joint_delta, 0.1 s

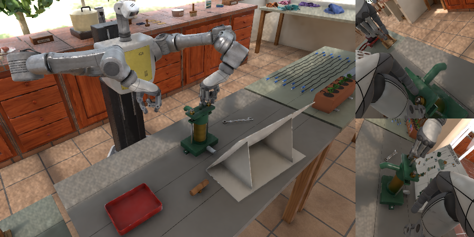R joints 100 82 -78 114 117 -57 -7, 594 -227 265, -1 0 -100, 51 86 0, 12, tips 15 31 135, 17 71 136, 7 47 80, -11 43 71. L joints 96 44 -70 78 131 -77 -53, 659 36 221, 0 0 -100, 31 95 0, 11, tips 15 -32 135, 17 -70 135, 7 -47 81, -11 -44 71. Torso joints 596. Base. Camera 1269 -652 765, -63 53 -57, 65 76 -3

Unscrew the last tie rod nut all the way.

R500500500500500500500499t500500500i500500500m500500500r500500500 L499505500509498509505497t501496500i500502501m500499500r500500500 B500500500
